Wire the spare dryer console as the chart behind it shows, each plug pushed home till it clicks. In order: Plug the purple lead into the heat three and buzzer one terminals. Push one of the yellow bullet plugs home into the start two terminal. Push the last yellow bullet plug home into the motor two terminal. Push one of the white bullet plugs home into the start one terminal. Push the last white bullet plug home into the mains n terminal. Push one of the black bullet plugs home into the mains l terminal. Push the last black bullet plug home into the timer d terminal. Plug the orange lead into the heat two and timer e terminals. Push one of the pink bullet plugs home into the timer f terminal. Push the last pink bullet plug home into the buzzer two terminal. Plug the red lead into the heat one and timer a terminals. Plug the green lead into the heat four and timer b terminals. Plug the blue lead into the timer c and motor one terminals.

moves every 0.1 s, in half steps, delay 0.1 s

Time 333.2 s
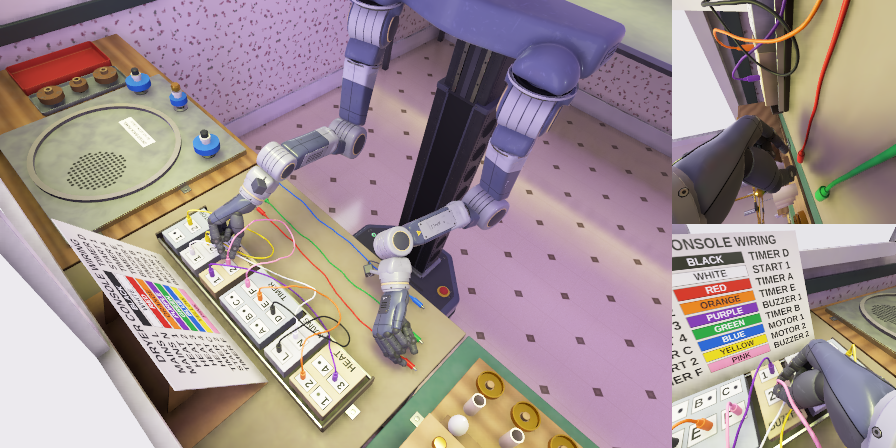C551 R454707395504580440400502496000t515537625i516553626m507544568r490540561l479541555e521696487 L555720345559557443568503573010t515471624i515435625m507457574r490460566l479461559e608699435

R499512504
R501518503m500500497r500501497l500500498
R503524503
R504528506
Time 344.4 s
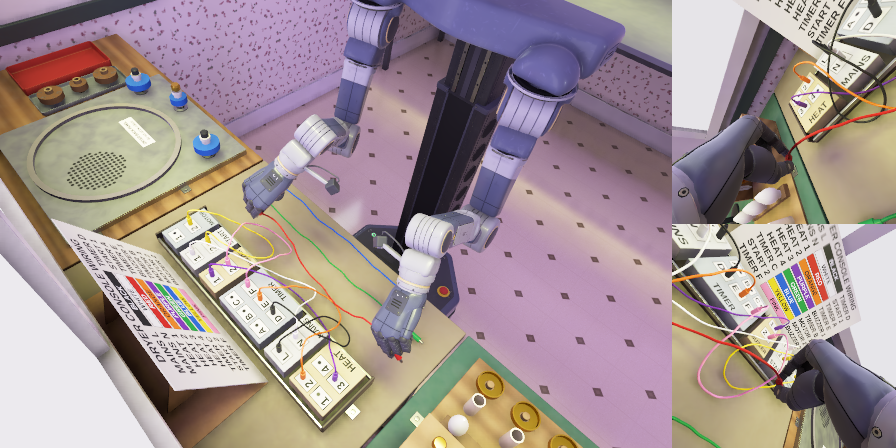C551 R470696417472594522436499423000t514537624i516558626m507544565r490542558l479541553e517694486 L544699339523594474571501570000t514463625i516442627m507455565r490457558l479459553e596696413

R500486429479494472500t501510497r500501499l500501499 L458472475526504526500
R500486429479494472500t501512497i502490497m500501499 L457478472526504526500
R503486428479494472500t501513496i502488496r500501498 L457482472525502523500
R503488428480494470500t501515495i502486495m500501498l500500499 L457484472525502523500
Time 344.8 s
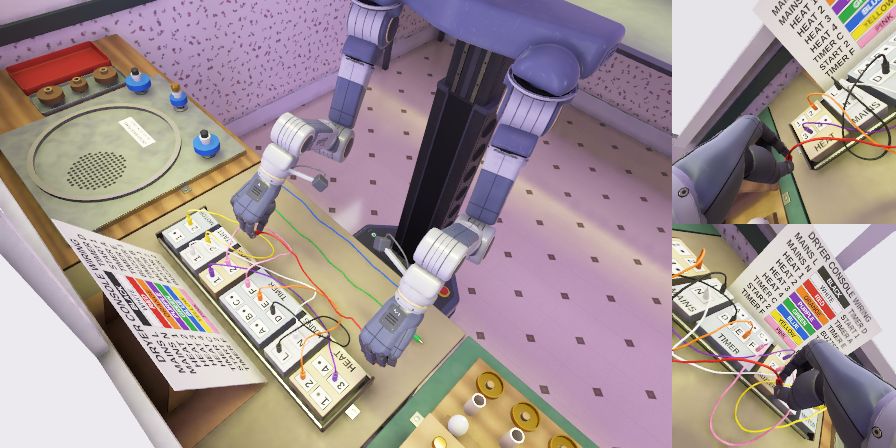C551 R471693400494600505440500420000t514537624i516558626m507544565r490542557l478541552e512689476 L533693334504600494573501568000t514463625i516442627m507455565r490457558l479459553e589689401

R500488429480494470500t502516494i503484494 L455484473527504524500i502511496m500500499l500500499
R500488429480494470500t502517494i503483494 L455486473527504524500t502489496i502512496
R502490430480496470500 L457488472525502523500
R502490430480496470500 L457490472525502523500t502487496i502513496m500500499r500500499l500499499
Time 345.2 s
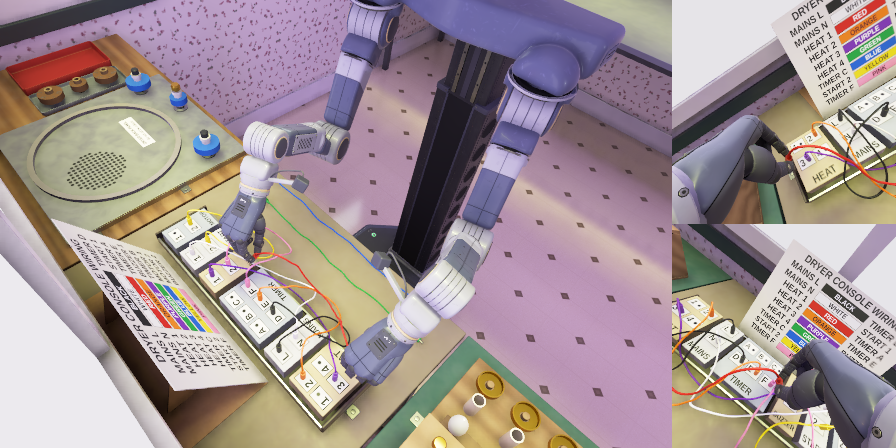C551 R472690383517598491444502417000t514538624i517558626m507545563r490543556l478541551e508682467 L523690328487598516575499566000t514463625i516442627m507455565r490457558l478459552e584682391

R501492427480496470500 L457502472527502524500t502489496i502511496
R500498429481496471500 L460518475527502524500
R501520438484496474500 L473536483522502520500t502487496i502513496m500500499
R501542449487496480500 L487548490517502516500t503486495i502514495
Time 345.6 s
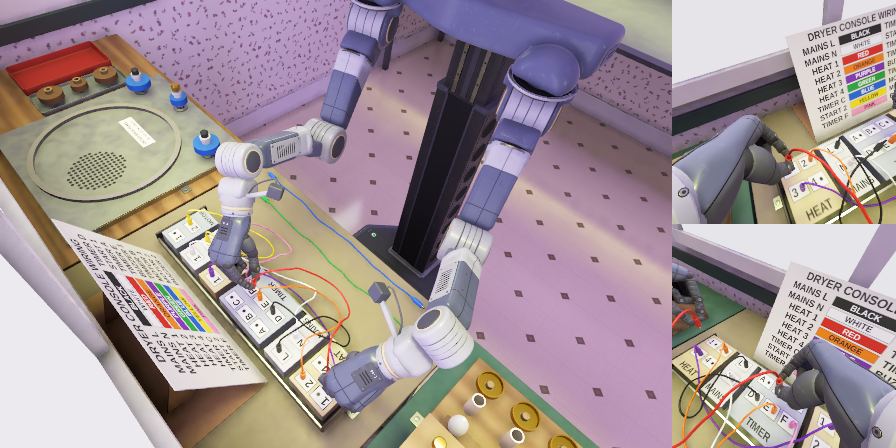C551 R473689365540589478448503415000t513538624i516558626m507545563r490543556l478541551e505674459 L512691322471589536577499564000t514463625i516442626m507455564r490457557l478458551e579673384

R499556471492498488500 L494550498509500510500t503484495i502516495
R499562493 L499546502t503483494i503518493r500499499
R501558503t503514495i502485494 L500538504500500500500t503484495i503516495
R500544504t502509497i501490496 L500528504t502489497i502511497
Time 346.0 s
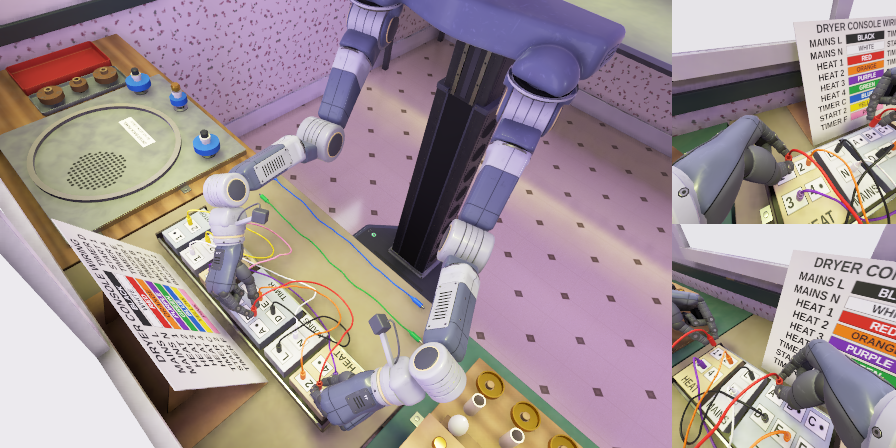C551 R474700357549583474450503414000t513538624i516558626m507545563r490543556l478541551e504672457 L510701321464583544577499564000t514462625i516442627m507455563r490457556l478458551e579673384

R499528504t502508498i501491497 L501518503t502491497i502510497
R500516504i501492498m500499501 L501510503t502490497r499501501
R501506503r500500501l501500501 L501502503m500500501l501500501
L501498503
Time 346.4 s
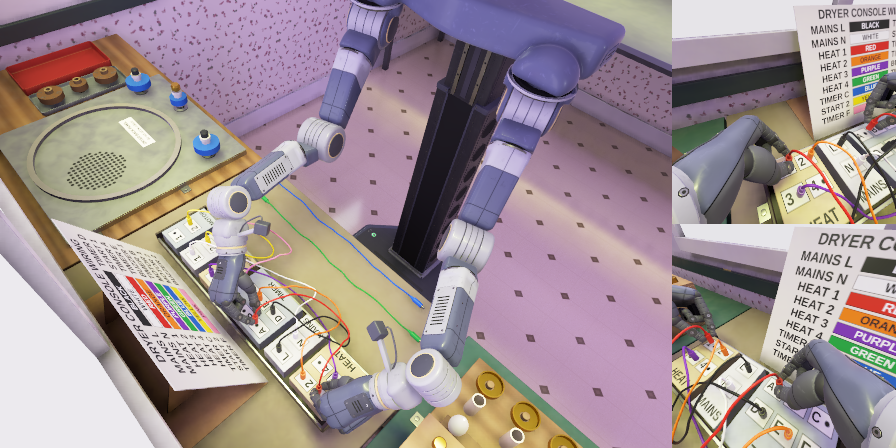C551 R474707357549583474449503414000t514537625i516558626m507545563r490543556l478541551e504673458 L510707321465582544577499564000t514463625i516442627m507455563r490457556l478458551e579673384

hold
hold
hold
hold
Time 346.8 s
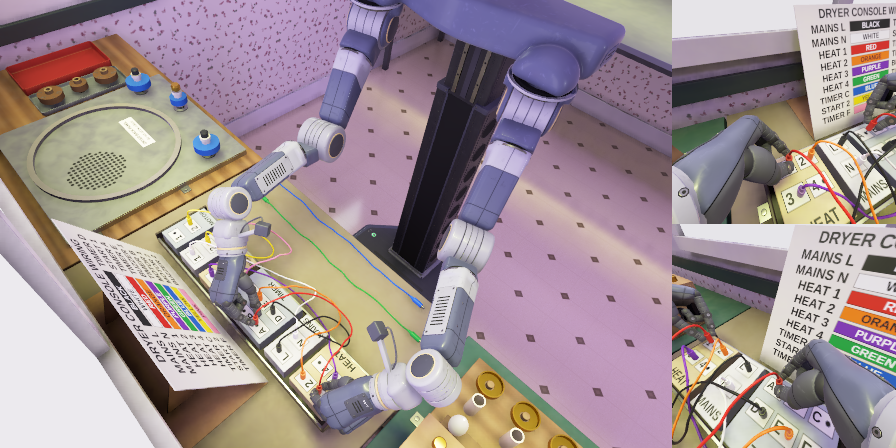C551 R474707357549583474449503414000t514537625i516559626m507544564r490543557l479541552e505673458 L510707321465582544577499564000t514463625i517442627m507455564r489458557l478458552e579673384

R500498504
L500496504
R500498504
hold
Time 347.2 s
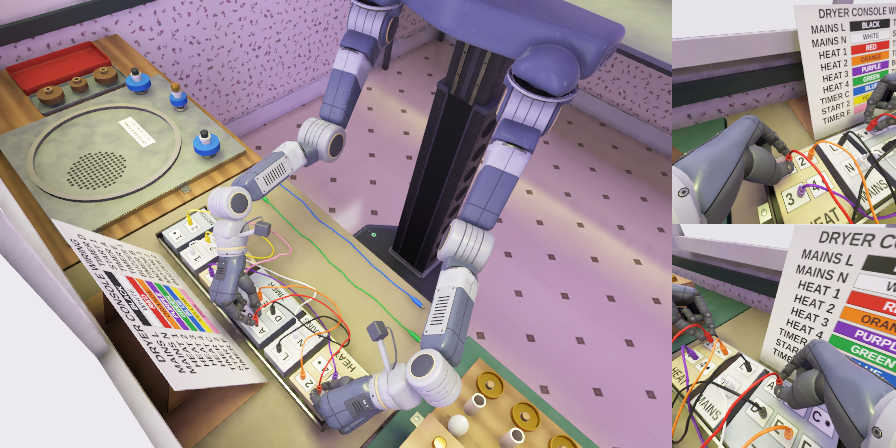C551 R474707357549583474449503414000t514537625i516559626m507544564r490543557l479541552e505673458 L510706321465583544577499564000t514463625i517442627m507455564r489458557l478458552e579673384

hold
hold
R500498504495500496500 L499500502501500498500
R498500506492500493500 L499502502
R498502506 L499504502
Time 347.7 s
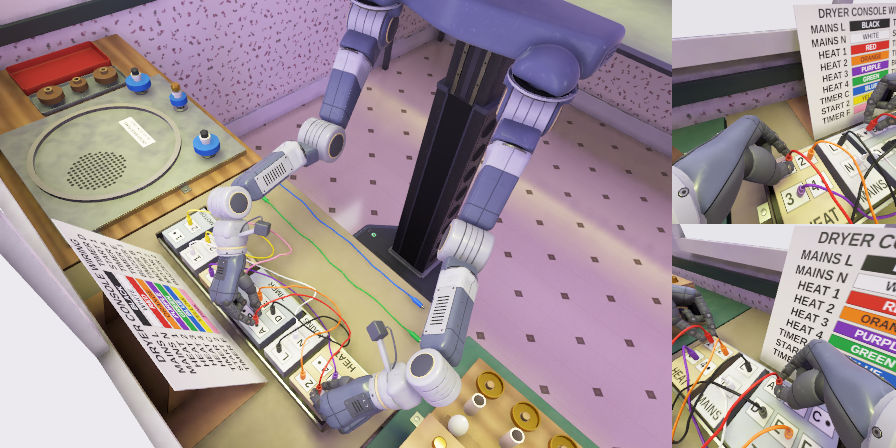C551 R474707357550582473449502414000t514537625i516559626m507544564r490543557l479541552e505673458 L510707321465583544577498564000t514463625i517442627m507455564r489458557l478458552e579673384

R501504503 L501506503
R504506501 L501506503
R501504503 L500506504
R501504503 L500504504
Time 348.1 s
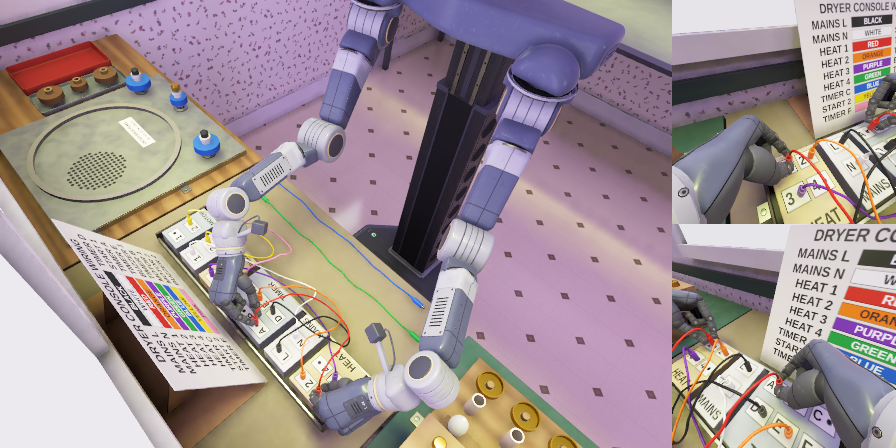C551 R474708358552581471449502414000t514537625i516559626m507544564r490543557l479541552e505674459 L510708321465583544577498564000t514463625i517442627m507455564r489458557l478458552e579673384

R500504504 L500504504
R501506503 L501506503
R501508503t501510497i502489496 L501506503t503487496i501511496
R501508503t501512496i502488496r500500499l500500499 L501506503t503486495i501513495m500500499
